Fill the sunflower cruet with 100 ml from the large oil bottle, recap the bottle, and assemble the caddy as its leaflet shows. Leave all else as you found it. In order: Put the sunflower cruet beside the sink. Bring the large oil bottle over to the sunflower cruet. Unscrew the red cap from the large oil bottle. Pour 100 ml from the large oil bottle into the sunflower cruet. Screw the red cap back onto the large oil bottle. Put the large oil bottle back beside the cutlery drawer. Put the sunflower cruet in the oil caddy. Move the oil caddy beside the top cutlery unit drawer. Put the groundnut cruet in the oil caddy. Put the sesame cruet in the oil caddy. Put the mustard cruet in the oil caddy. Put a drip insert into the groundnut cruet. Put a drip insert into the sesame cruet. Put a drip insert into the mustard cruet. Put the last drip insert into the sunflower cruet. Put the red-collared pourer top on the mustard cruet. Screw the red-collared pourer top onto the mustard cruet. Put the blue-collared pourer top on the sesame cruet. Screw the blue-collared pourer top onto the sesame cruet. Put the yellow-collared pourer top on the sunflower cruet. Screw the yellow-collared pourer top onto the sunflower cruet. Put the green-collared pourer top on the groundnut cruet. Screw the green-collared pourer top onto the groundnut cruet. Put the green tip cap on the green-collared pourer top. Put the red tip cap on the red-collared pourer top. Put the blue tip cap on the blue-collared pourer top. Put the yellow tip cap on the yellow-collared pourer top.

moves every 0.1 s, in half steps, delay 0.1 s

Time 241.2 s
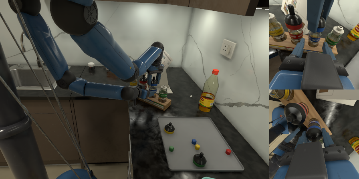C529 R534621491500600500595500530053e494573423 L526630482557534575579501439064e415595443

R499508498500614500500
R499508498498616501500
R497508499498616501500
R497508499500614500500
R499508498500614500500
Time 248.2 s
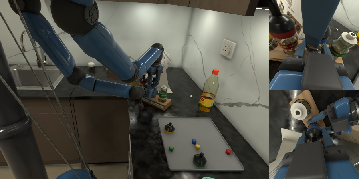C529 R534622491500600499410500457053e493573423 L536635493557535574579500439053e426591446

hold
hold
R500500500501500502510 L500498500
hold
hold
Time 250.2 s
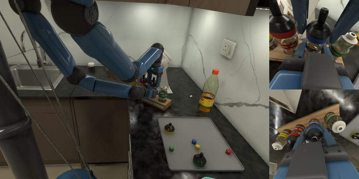C529 R534622491500600500575500434063e493573423 L536635493557534575579500439053e426591446

R500498500500388500500
R500498500501388502500
R500498500501386502500
R500498500500386500500
R499498498500386500500
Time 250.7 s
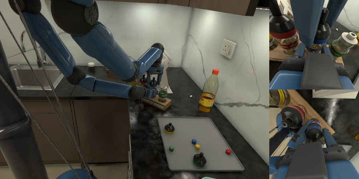C529 R534622491500600499593501537063e493573423 L536635493557534575579500439053e426591446

R497500499500386500500
R500500500500386500500
R500498500500386500500
R500498500500394500486
R497500499500436500500
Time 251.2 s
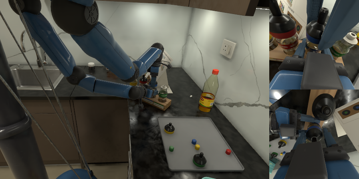C529 R534622491500600499509501600063e493573423 L536635493557534575579500439053e426591446

hold
hold
R500498500500500500500
hold
R500498500500508500494
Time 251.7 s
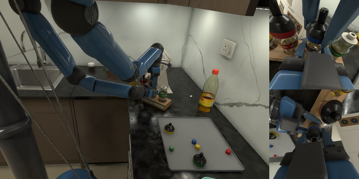C529 R534622491500600499491501600053e493573423 L536635493557534575579500439053e426591446

R500500500500548500500
R500500500502592499500
R499500498502612499500
R499500498500614500500
R500500500500614500500
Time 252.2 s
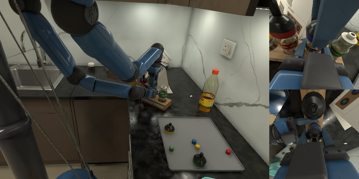C529 R534622491500600500557500582053e493573423 L536635493557534575579500439053e426591446

R500500500499614498500
R500500500499614498500
R499500498499614498500
R499500498499614498500
R499500498499614498500
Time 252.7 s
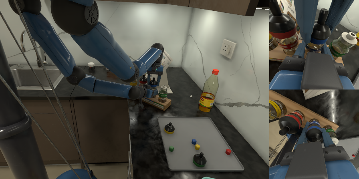C529 R534623491500600500597500476053e493573423 L536635493558534574579499439053e426591446

R499500498499614498500
R499500498499614498500
R499500498499614498500
R499500498499612498500
R497500499500614500500
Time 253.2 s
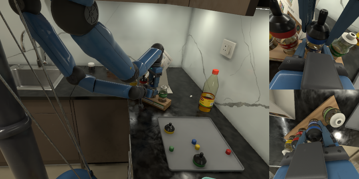C529 R534623491500600500523500403053e493573423 L536635493558534574579499439053e426591446

R497500499498614501500
R497500499498614501500
R497500499498614501500
R498500501498614501500
R498500501498606501500
